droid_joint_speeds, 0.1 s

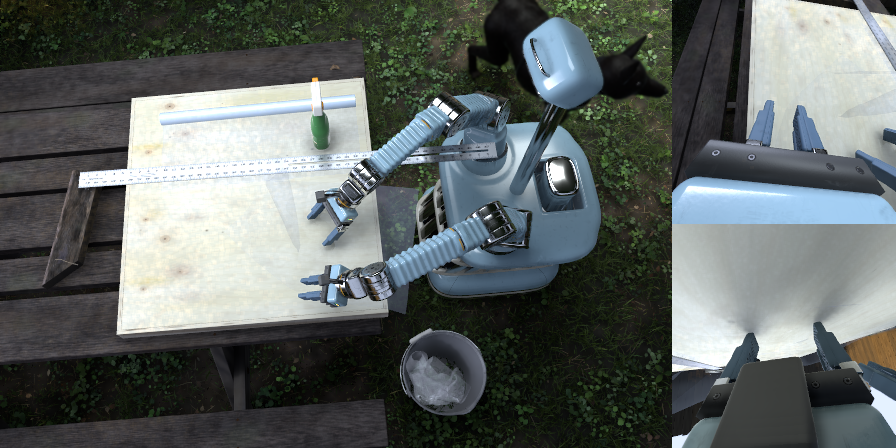R joints -54 52 -20 48 -12 56 -162, 618 208 819, 59 27 -76, -41 91 0, 80. L joints -12 17 -36 69 31 47 130, 664 396 880, 80 -17 -57, -20 -98 0, 29. Torso joints 237. Camera 550 877 2429, 1 -39 -92, -100 8 -5

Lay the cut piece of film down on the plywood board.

[0.00, 0.00, 0.00, 0.00, 0.00, 0.00, 0.00, 0.15, 0.00, 0.00, 0.00, 0.00, 0.00, 0.00, 0.00, 0.69, 0.000]
